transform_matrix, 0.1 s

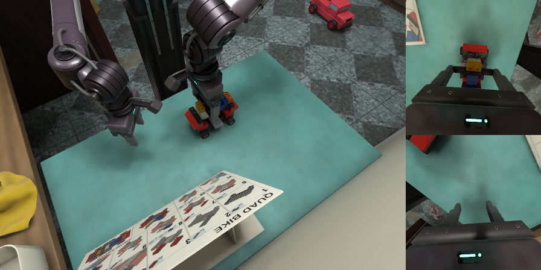R 284 -261 97, 0 0 -100, 78 -62 -1, 59. L 322 -57 116, 1 0 -100, -100 5 -1, 95. Base. Camera 651 -261 644, -41 24 -88, 54 84 -2
right matrix: 0.620 0.784 -0.003 0.284 0.784 -0.620 0.005 -0.261 0.002 -0.005 -1.000 0.097; gripper: 0.059
left matrix: -0.052 -0.999 0.007 0.322 -0.999 0.052 0.002 -0.057 -0.003 -0.007 -1.000 0.116; gripper: 0.095
base: 0.000 0.000 0.000

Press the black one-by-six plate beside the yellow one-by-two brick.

right matrix: 0.620 0.785 -0.004 0.285 0.785 -0.620 0.005 -0.261 0.002 -0.006 -1.000 0.097
left matrix: -0.052 -0.999 0.007 0.322 -0.999 0.052 0.005 -0.055 -0.005 -0.007 -1.000 0.114; gripper: 0.084
